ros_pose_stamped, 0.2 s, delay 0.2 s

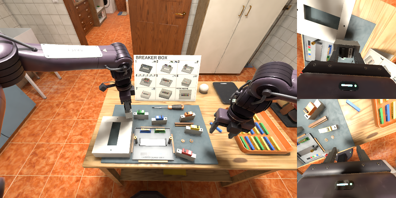R 381 -301 174, 0 1 -100, -31 -95 -1, 64. L 543 114 156, 0 0 -100, 98 22 0, 42. Base. Camera 135 -1 651, 67 1 -74, 1 -100 0
right_pose: {position: {x: 0.3812, y: -0.3006, z: 0.1739}, orientation: {x: -0.987, y: 0.159, z: 0.002, w: 0.003}}
right_gripper: {position: 0.0637}
left_pose: {position: {x: 0.5431, y: 0.1138, z: 0.1564}, orientation: {x: 0.625, y: 0.780, z: 0.002, w: 0.001}}
left_gripper: {position: 0.0423}
base: {forward: 0.0000, left: 0.0000, turn_left: 0.000}

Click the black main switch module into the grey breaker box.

right_pose: {position: {x: 0.3812, y: -0.3005, z: 0.1739}, orientation: {x: -0.987, y: 0.159, z: 0.002, w: 0.003}}
left_pose: {position: {x: 0.4651, y: 0.0600, z: 0.1611}, orientation: {x: 0.672, y: 0.741, z: -0.002, w: 0.000}}
left_gripper: {position: 0.0323}
base: {forward: 0.0001, left: 0.0000, turn_left: 0.000}
